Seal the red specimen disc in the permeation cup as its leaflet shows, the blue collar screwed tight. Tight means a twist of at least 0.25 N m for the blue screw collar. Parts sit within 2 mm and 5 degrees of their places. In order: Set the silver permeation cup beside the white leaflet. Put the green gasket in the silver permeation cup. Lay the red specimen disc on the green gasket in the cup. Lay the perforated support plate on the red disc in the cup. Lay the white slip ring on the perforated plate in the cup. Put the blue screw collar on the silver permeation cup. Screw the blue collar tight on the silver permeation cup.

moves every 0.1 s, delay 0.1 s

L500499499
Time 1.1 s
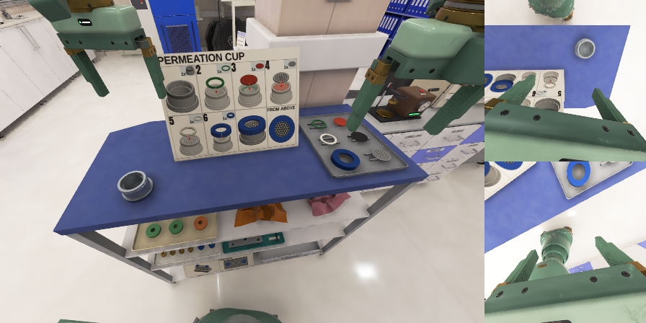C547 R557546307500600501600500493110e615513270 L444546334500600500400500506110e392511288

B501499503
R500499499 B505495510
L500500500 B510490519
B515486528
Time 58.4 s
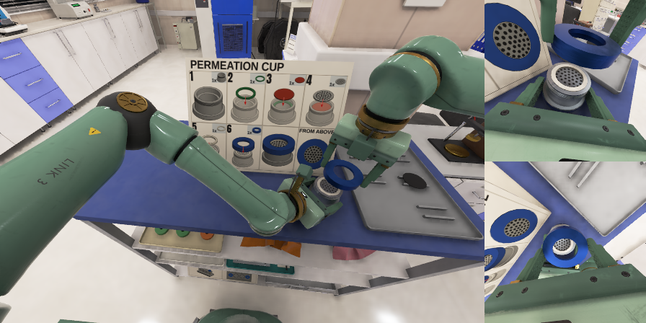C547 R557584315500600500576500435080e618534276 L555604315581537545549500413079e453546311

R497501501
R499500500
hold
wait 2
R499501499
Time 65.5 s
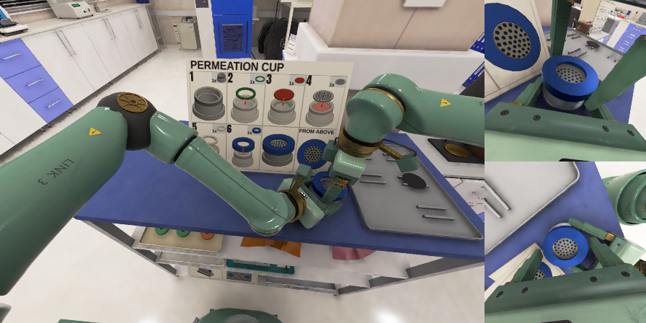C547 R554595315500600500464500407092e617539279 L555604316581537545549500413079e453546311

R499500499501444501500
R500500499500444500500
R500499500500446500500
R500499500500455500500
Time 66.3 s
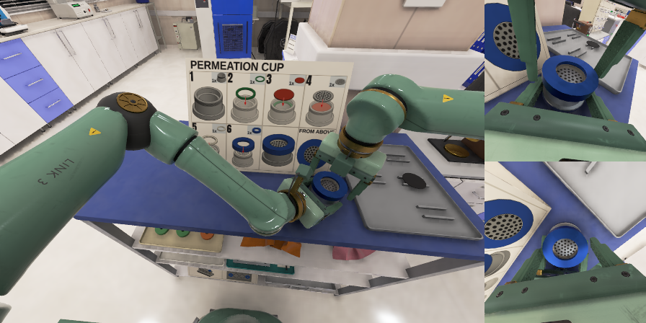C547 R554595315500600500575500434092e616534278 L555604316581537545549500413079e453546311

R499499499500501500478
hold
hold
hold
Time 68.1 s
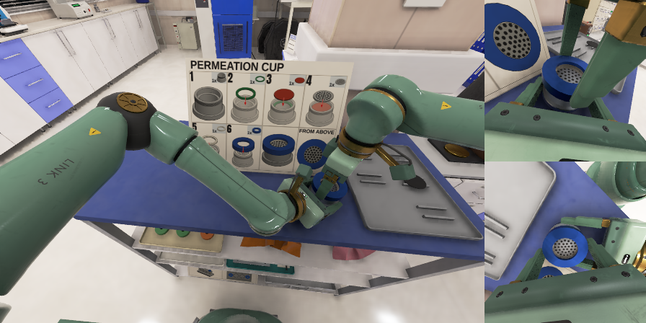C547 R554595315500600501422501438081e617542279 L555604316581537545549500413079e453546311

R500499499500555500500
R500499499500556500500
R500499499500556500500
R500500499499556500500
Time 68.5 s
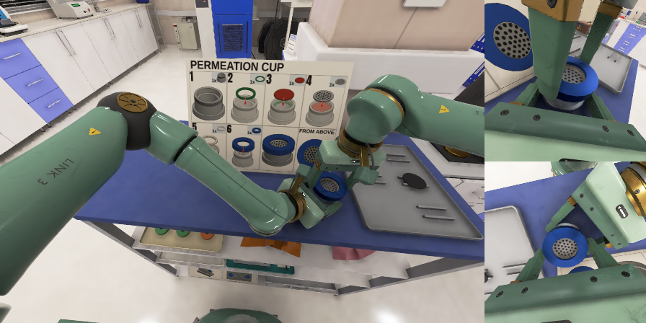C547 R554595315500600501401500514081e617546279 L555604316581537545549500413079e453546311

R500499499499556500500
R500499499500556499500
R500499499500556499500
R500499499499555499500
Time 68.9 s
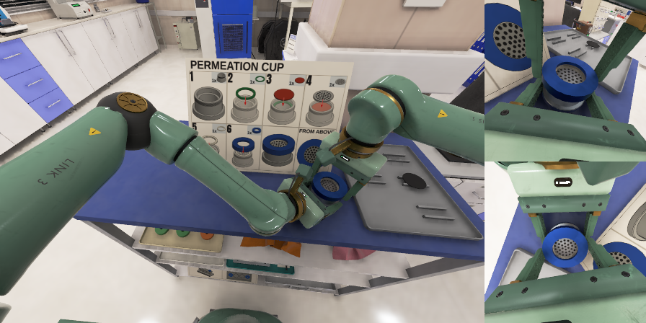C547 R554595315500600501443499582081e616551279 L555604316581537545549500413079e453546311

R499500499499555500500
R499500499499556500500
R500500499499556500500
R500500499499554500500
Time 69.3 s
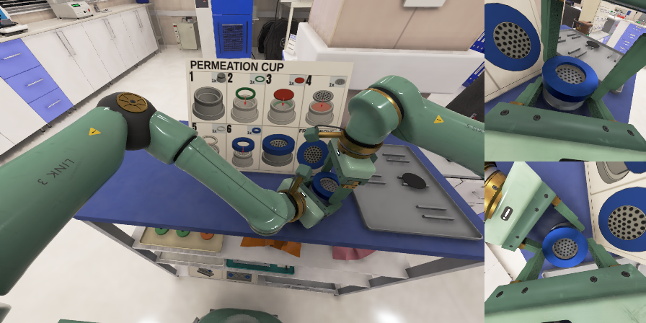C547 R554596315500600501510499599081e615557279 L555604316581537545549500413079e453546311

R500500500499544500500
R499500500499533500514
R499499500499518500511
R500499499499506501500
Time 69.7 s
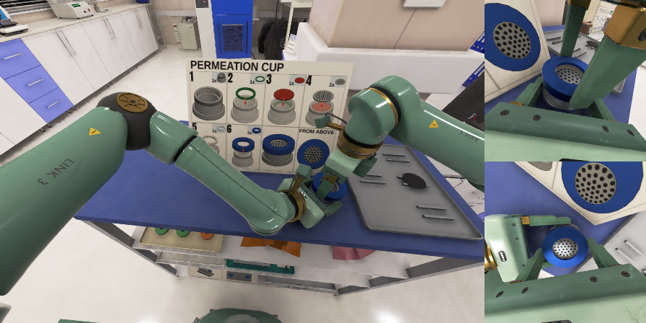C547 R554596315501600501572499569082e614561279 L555604316581537545549500413079e453546311

hold
R500500499500498500500
R499500500500488500500
R499500500500475500500
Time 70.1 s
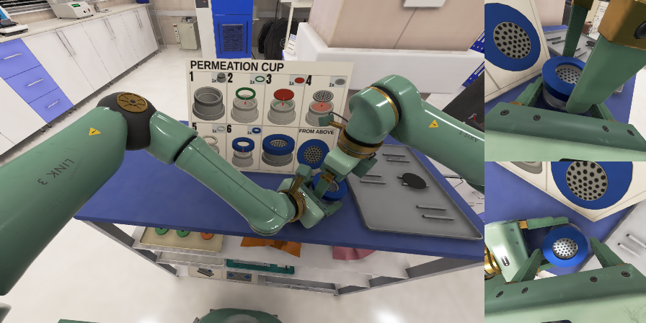C547 R554596315500600500579500561092e614561279 L555604316581537545549500413079e453546311

R500499500500461500500
R500499499500451500500
R500499499500445501500
R500500499500444501500
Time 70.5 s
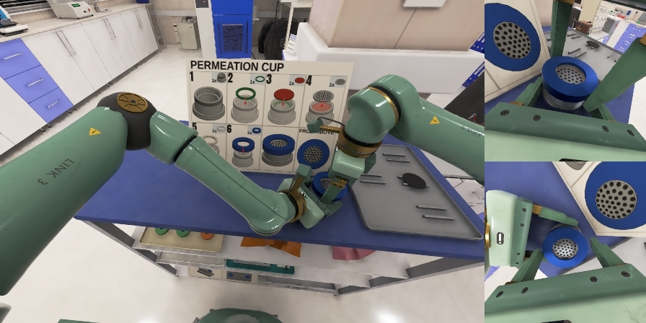C547 R554596315500600500538500593092e615557279 L555604316581537545549500413079e453546311

R500499500501444501500
R500499500501445500500
R500499500500445500500
R500500499500444500500
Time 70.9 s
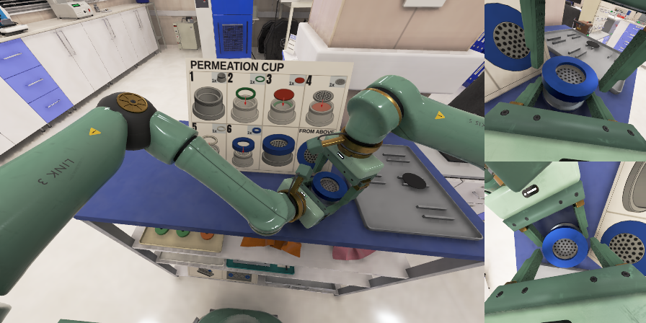C547 R554596315500600500468500595092e616552279 L555604316581537545549500413079e453546311

R500500499500444501500
R500499499500444501500
R500499500500445501500
R500499500501445501500
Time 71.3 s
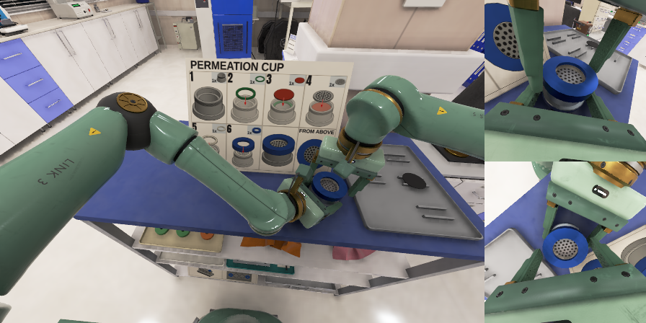C547 R554596314500600500405500532092e617547279 L555604316581537545549500413079e453546311

R500499500501445500500
R500499499500444500500
R499500500500444500500
R500500500500444501500
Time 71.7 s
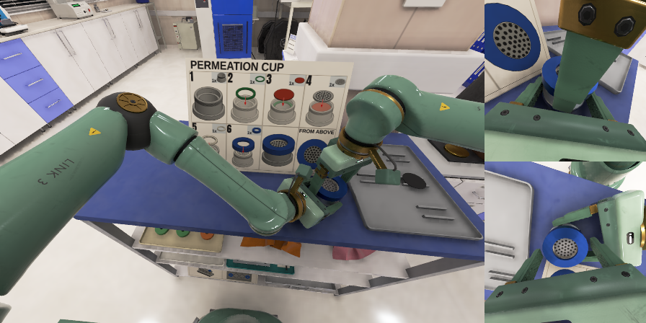C547 R554596314500600500412500453092e617542279 L555604316581537545549500413079e453546311

R500499499500445501500
R500499500500445501500
R500499500500444500500
R500499500500444500500
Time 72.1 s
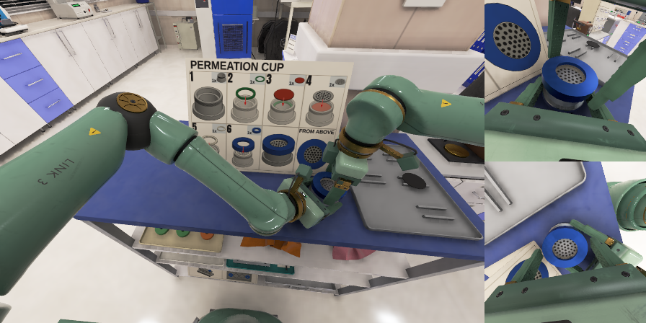C547 R554596314500600500464500407092e617538278 L555604316581537545549500413079e453546311

R499499499500444501500
R500500499500446501500
R500500499500456500500
R500499500500468500500
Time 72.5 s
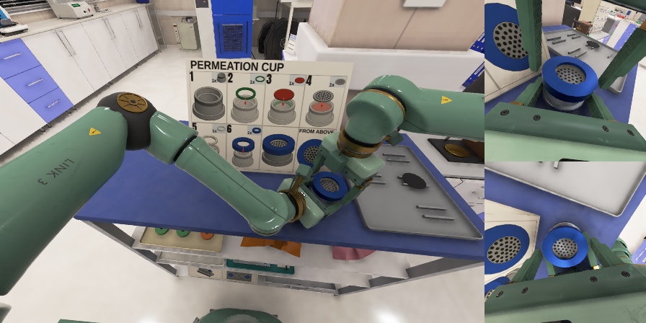C547 R554596315500600500543500410092e616535278 L555604316581537545549500413079e453546311

R499499500500482500500
hold
hold
R500500499500500500478
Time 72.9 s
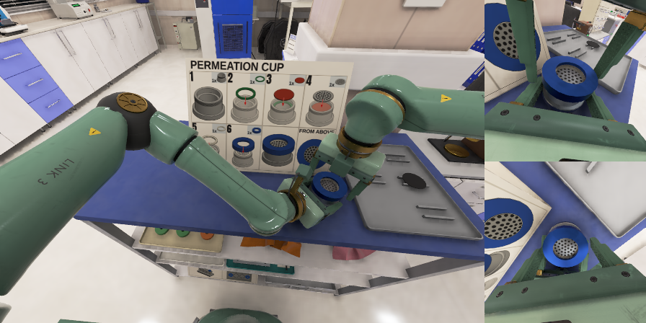C547 R554596315500600500575500434092e616533278 L555604316581537545549500413079e453546311

hold
hold
hold
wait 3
R500500500500512500500
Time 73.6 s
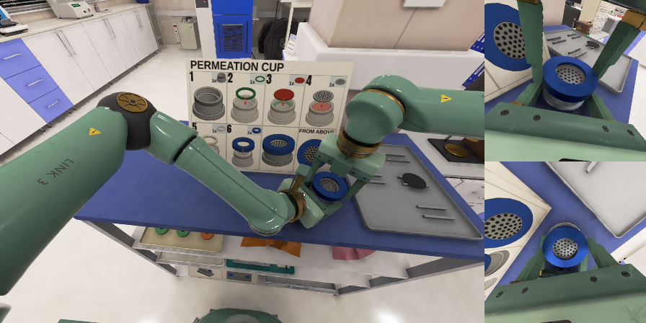C547 R554596315500600500575500434081e616533278 L555604316581537545549500413079e453546311

R500500500500526500500
R500500500500540500500
R500500500500549500500
R500500500500554499500
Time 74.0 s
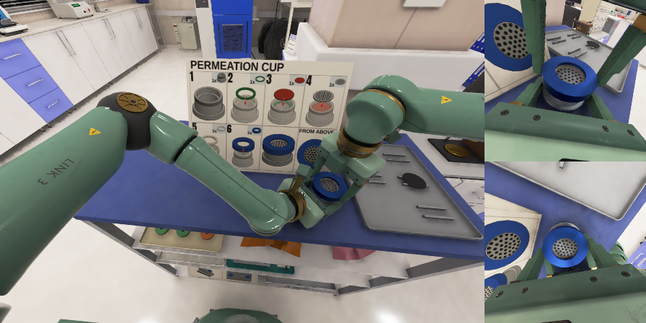C547 R554596315500600500541500409081e616535278 L555604316581537545549500413079e453546311

R500500500500556499500
R500500499500556499500
R500500499500556500500
R500500499500556500500
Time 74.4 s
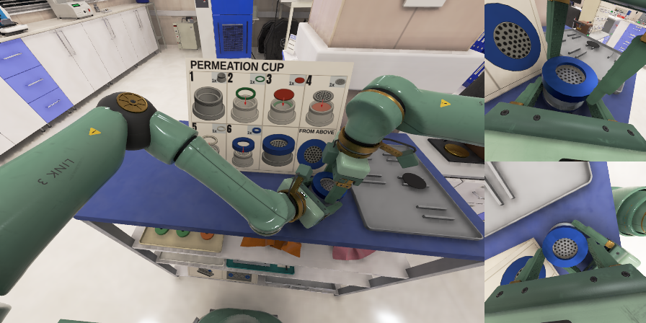C547 R554596315500600500462500408081e617538279 L555604316581537545549500413079e453546311

R500500499500556500500
R500500499499555499500
R500500499499555499500
R500500499500556499500
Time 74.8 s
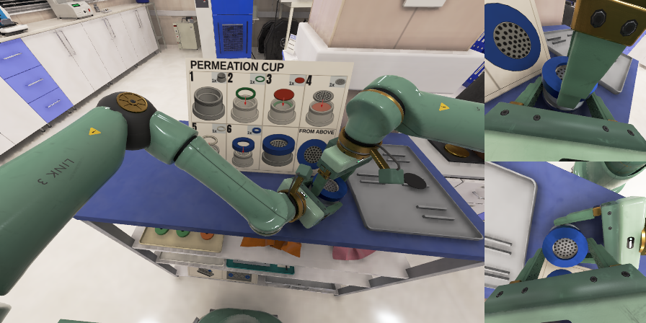C547 R554596315500600500407500464081e617543279 L555604316581537545549500413079e453546311

R500500499500556499500
R500500499500556499500
R500500499500555499500
R500500499499555499500
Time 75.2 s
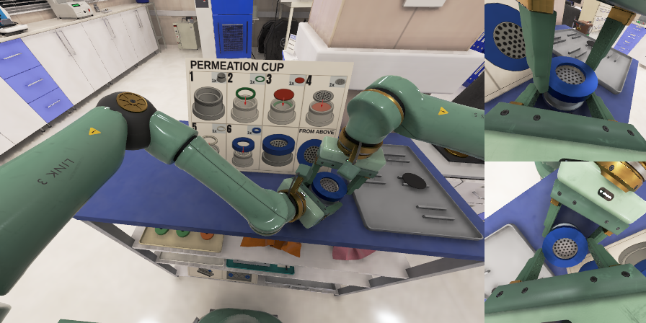C547 R554596315499600500406499534081e617547279 L555604316581537545549500413079e453546311

R500500499499556499500
R500500499499556499500
R500500499499556499500
R500500499499556499500
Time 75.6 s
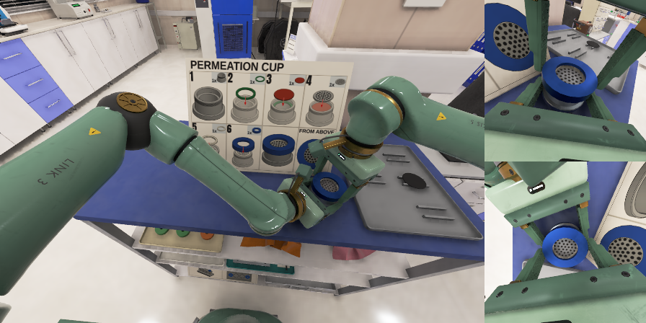C547 R554596315500600501461499592081e616552278 L555604316581537545549500413079e453546311

R500500499498556500500
R499500499498555500500
R499500499499553500500
R499500499499544500500
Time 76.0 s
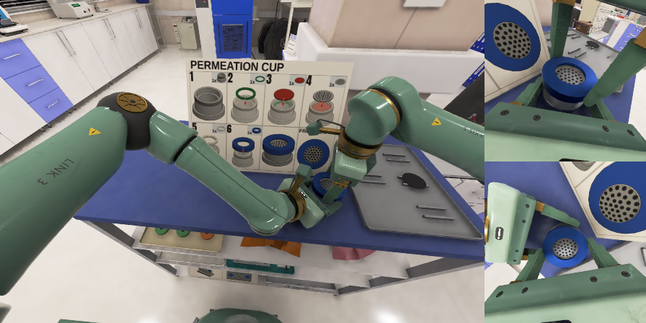C547 R554596315501600501549499587081e615558279 L555604316581537545549500413079e453546311

R500500500499533501514
R500500500499518501510
hold
hold
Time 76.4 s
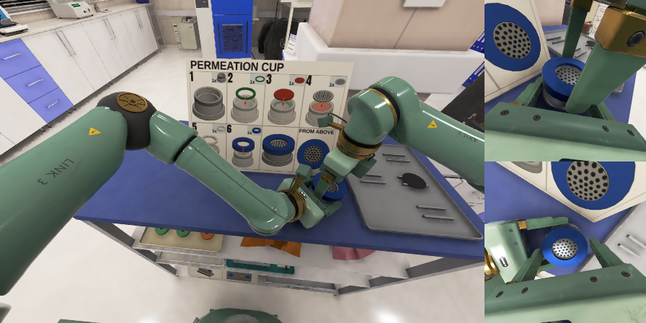C547 R554596315500600500579499561091e614561279 L555604316581537545549500413079e453546311

R499499499500498500500
R499499499500488500500
R500499499500476500500
R500500500500461501500
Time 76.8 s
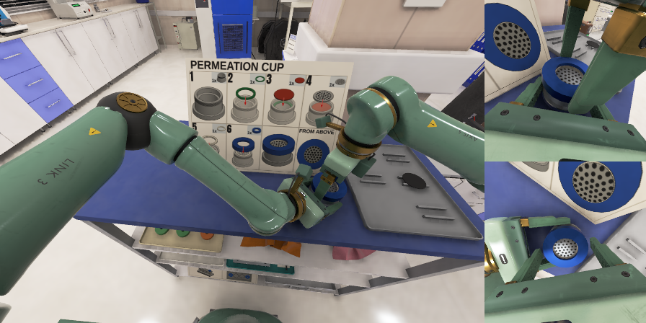C547 R554596315500600500572500570091e614560279 L555604316581537545549500413079e453546311

R500500500500450501500
R500499499500445500500
R500499499501445500500
R500499500501444501500
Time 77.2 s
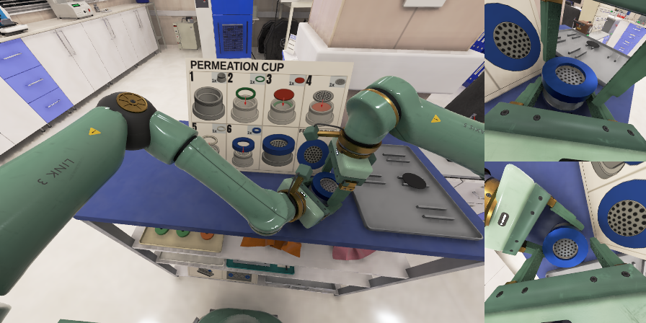C547 R554596315500600500518500598091e615556279 L555604316581537545549500413079e453546311

R500499500500444501500
R500499500500445500500
R500500500500445500500
R500500499500445501500
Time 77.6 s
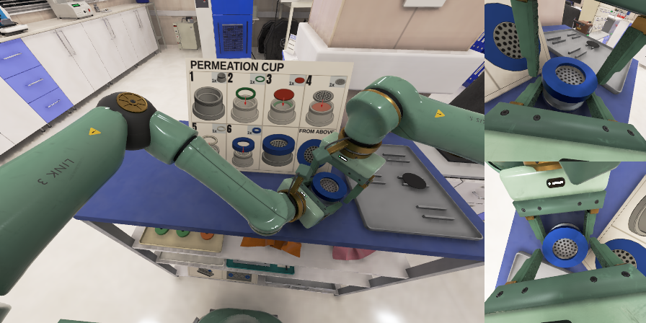C547 R554596315500600500433500574091e616550279 L555604316581537545549500413079e453546311

R500499499500444501500
R500499499501444501500
R500499500501444501500
R500499500500445500500
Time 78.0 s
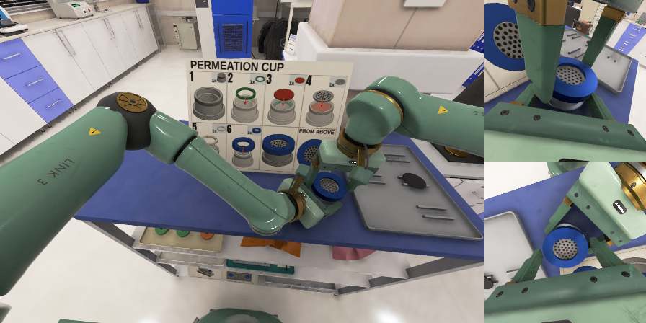C547 R554596314500600500401500512091e617545279 L555604316581537545549500413079e453546311

R500500500500445500500
R499500500500444500500
R500499500500444501500
R500499499500445501500
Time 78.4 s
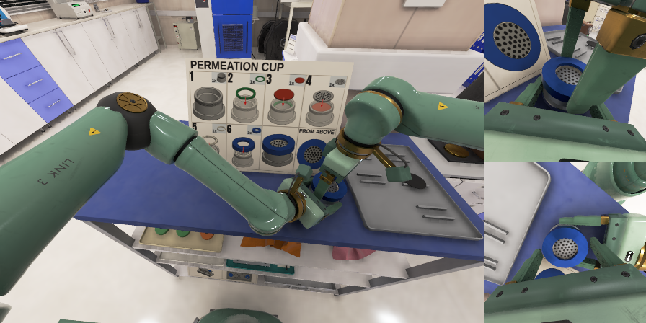C547 R554596315500600500423500436091e617541279 L555604316581537545549500413079e453546311

R500499499500445501500
R500499499500444501500
R500500500500444500500
R500500500501444500500
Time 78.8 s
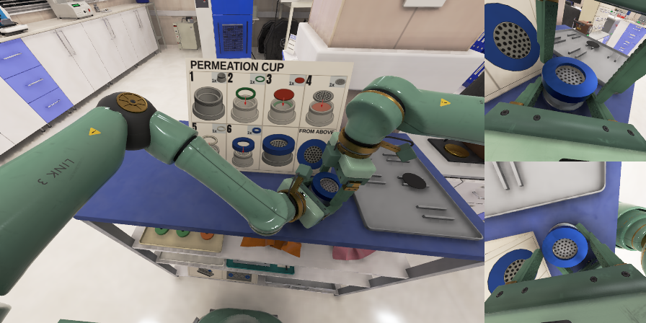C547 R554596314500600500504500400091e617537278 L555604316581537545549500413079e453546311

R499499500501446501500
R500499499500456501500
R500499500500467500500
R500500500500482500500
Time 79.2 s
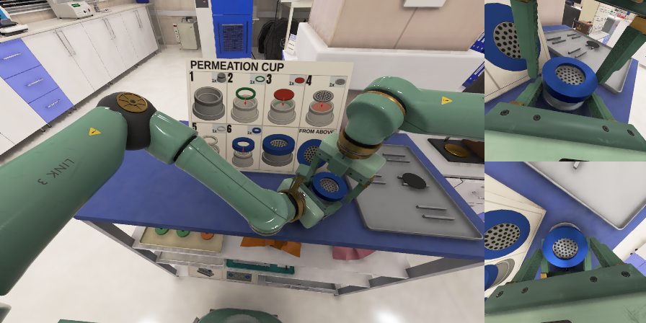C547 R554596315500600501568501426091e616534278 L555604316581537545549500413079e453546311

R500500500500494500500
hold
R500499499500500500479
hold
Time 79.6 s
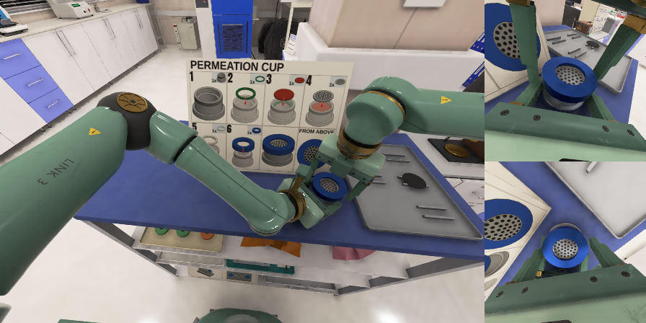C547 R554596315500600500575500434089e616533278 L555604316581537545549500413079e453546311

hold
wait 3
R499499499500512500500
R500499499500526500500
R500499499500540499500
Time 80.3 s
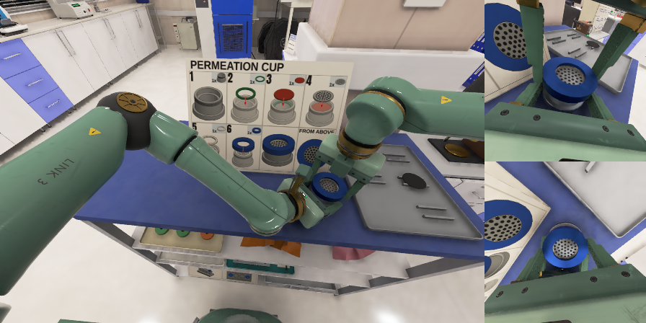C547 R554596315500600500571500430080e616534278 L555604316581537545549500413079e453546311

R500499499500550499500
R499499499499554500500
R499499499499555500500
R499499499499556500500
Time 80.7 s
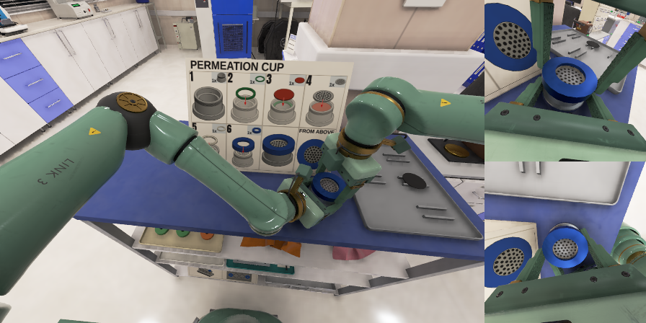C547 R554596315500600501512501401080e617537278 L555604316581537545549500413079e453546311

R499499499499556500500
R500499500500556500500
R500499500500556500500
R500499500500556500500
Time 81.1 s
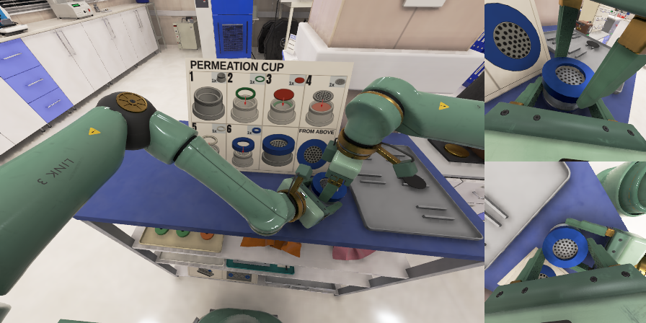C547 R554596314500600500436501423080e617540279 L555604316581537545549500413079e453546311

R500499500500556500500
R500499500500556500500
R500499500500556500500
R500499500500556500500
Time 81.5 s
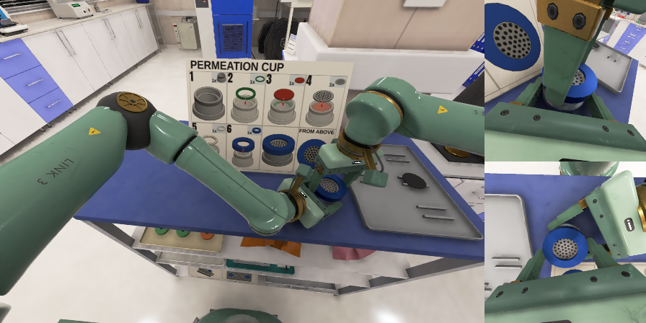C547 R554596314500600500400500495080e617545279 L555604316581537545549500413079e453546311

R500499500500556499500
R500499500500556499500
R500499500499556499500
R500499499499556499500
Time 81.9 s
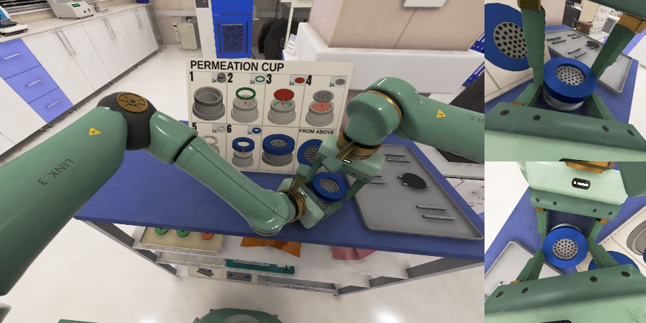C547 R554596315500600501428499570080e617550279 L555604316581537545549500413079e453546311

R500499499499555499500
R500499499499548500500
R500499499499541500500
R500499499499533500500
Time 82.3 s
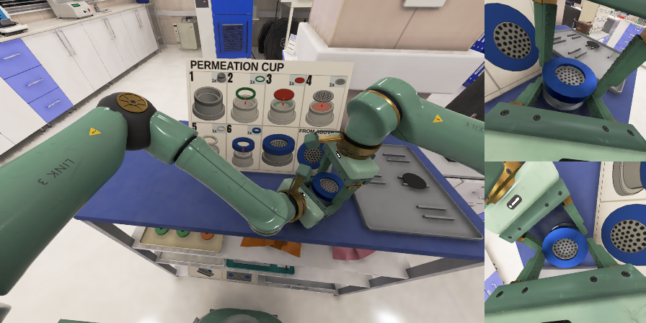C547 R554596315500600501490499599080e616555279 L555604316581537545549500413079e453546311

R500499499499526500500
R500499499499520500500
R500499499499516500500
R500499499499513500500
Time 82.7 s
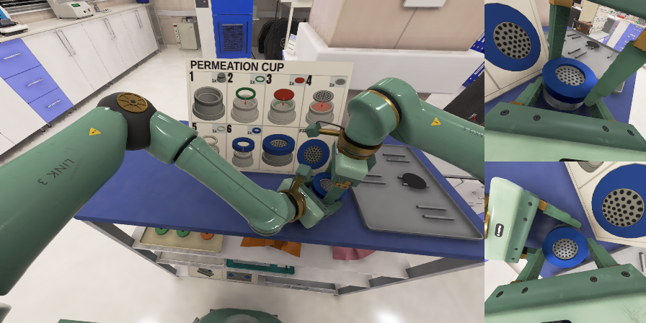C547 R554596315500600501537499593080e615557279 L555604316581537545549500413079e453546311

R500499499499510500500
R500499499499507500500
hold
hold
